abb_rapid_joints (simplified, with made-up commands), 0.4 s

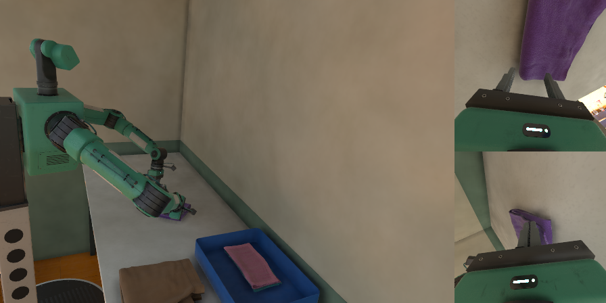R joints 50 59 -89 103 -146 16 122, 578 -237 46, 56 50 -66, -49 -43 -75, 3. L joints 73 18 -102 84 90 -67 15, 541 0 63, -19 -17 -97, -73 -63 25, 64. Torso joints 744. Base. Camera -205 -1481 889, 61 73 -32, 79 -61 11
T_ROB_R: MoveAbsJ [49.6,59.2,-88.8,103.2,-146.3,16.1,121.6], v10, fine, tool0;
T_ROB_R: g_MoveTo 2.7;
T_ROB_L: MoveAbsJ [73.0,18.4,-101.9,84.1,89.7,-66.9,15.2], v10, fine, tool0;
T_ROB_L: g_MoveTo 63.8;
Set_torso [744.5];
Set_base [0.0,0.0,0.0];

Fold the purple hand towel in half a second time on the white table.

T_ROB_R: MoveAbsJ [46.2,60.4,-85.0,104.1,-144.8,15.7,118.6], v40, fine, tool0;
T_ROB_R: g_MoveTo 1.7;
T_ROB_L: MoveAbsJ [73.1,18.5,-101.8,84.2,89.7,-67.0,15.3], v10, fine, tool0;
Set_torso [743.4];
